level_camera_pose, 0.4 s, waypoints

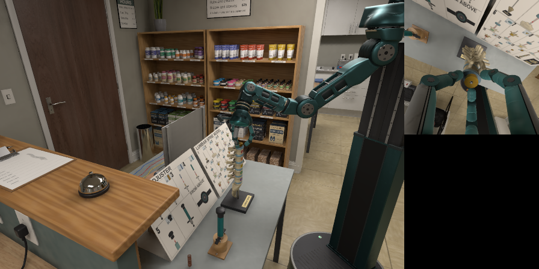R 163 453 1010, 0 100 0, 53 0 85, 39, tips 0 -28 152, 24 14 153, -24 14 152. Base. Camera 780, -1 37 93, 100 3 0
R541613502500600500553500585039t500500500i500500500m500500500 B500500500

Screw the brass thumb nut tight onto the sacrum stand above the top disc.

R544604503500600500553500585040t500499500m499501500
